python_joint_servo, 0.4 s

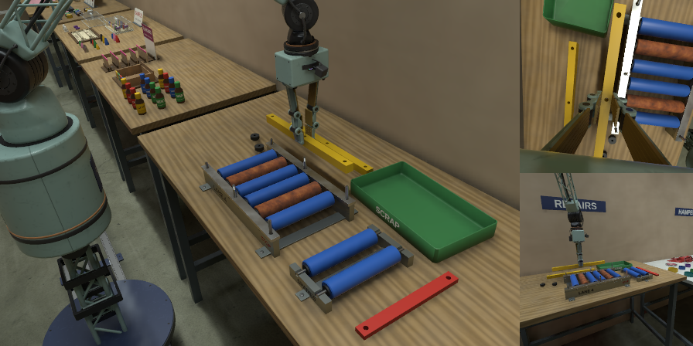R joints 29 42 106 -1 32 62, 689 -363 124, -1 -1 -100, -100 0 1, 23. Torso joints 244. Base. Camera 71 -1301 715, 37 76 -54, 86 -49 -10
arm.servo_j([0.499, 0.741, 1.854, -0.023, 0.555, 1.090])
arm.gripper.move(0.023)
torso.move(0.244)
base.move(0.000, 0.000, 0.000)

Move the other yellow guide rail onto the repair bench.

arm.servo_j([0.412, 0.818, 1.842, 0.002, 0.485, 1.154])
arm.gripper.move(0.000)
